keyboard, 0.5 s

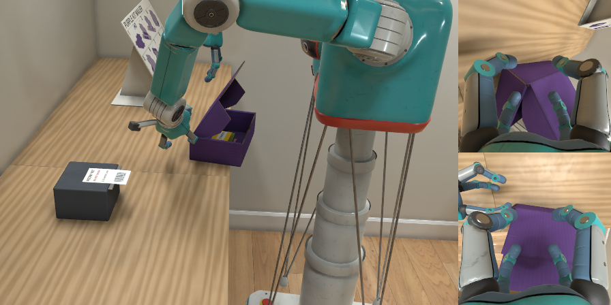R -54 417 1279, -19 98 -3, 74 16 65, 62, tips 0 -37 123, 38 0 123, 0 37 123, -38 0 123. L -98 544 1194, 6 63 77, -86 -37 37, 62, tips 0 38 123, 38 0 123, 0 -38 123, -37 0 123. Base. Camera 1433, 3 45 89, 100 -6 0

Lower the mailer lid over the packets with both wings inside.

R> d3 f38 w107 k8 e23 l2 x1 L> d8 r5 w26 x1
